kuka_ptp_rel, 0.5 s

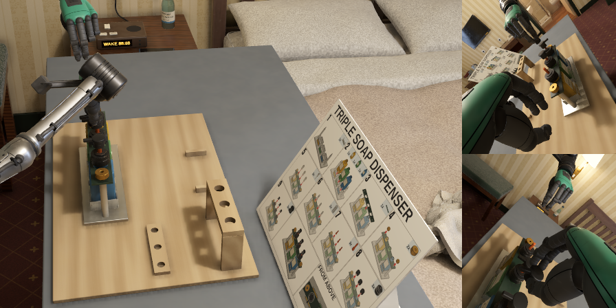R joints 122 46 -94 97 142 -59 -49, 490 -22 219, -1 27 -96, -3 96 27, 17, tips 15 29 124, 24 61 125, 6 62 126, -10 43 56, -22 42 50. L joints 111 83 -82 100 139 -75 -63, 473 282 203, 12 -27 -95, -16 94 -29, 20, tips 15 -29 124, 24 -64 126, 6 -64 126, -10 -40 66, -22 -39 60. Torso joints 168. Base. Camera 483 -1174 902, 20 80 -56, 98 -22 4

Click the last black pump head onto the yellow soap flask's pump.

R: PTP_REL {A1 7.45, A2 -11.82, A3 -8.93, A4 4.09, A5 -11.43, A6 21.53, A7 25.05}
R: GRIP(2.6)
L: PTP_REL {A1 0.06, A2 -0.06, A3 0.04, A4 0.06, A5 -0.06, A6 0.02, A7 0.15}
L: GRIP(20.7)
